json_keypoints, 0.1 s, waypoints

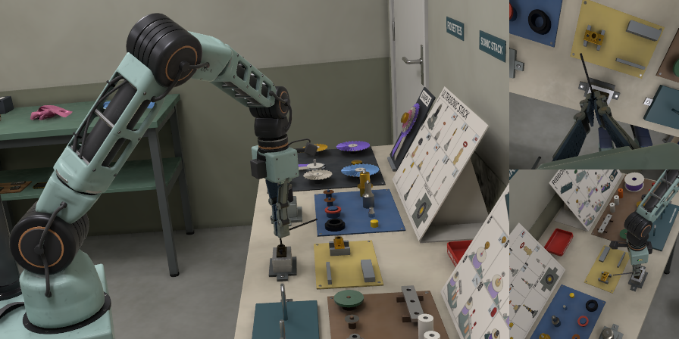R 482 186 85, 0 0 -100, 22 -98 0, 3. Base. Camera 131 -1048 646, 23 92 -31, 96 -27 -10
{"arm": {"points": [481.4, 185.9, 205.3, 479.2, 197.6, 85.3, 484.3, 175.2, 85.3]}, "base": [0.0, 0.0, 0.000]}

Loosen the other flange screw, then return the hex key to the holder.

{"arm": {"points": [481.4, 185.1, 203.3, 479.5, 195.3, 83.3, 484.0, 175.9, 83.3]}, "base": [-0.2, 0.4, 0.000]}
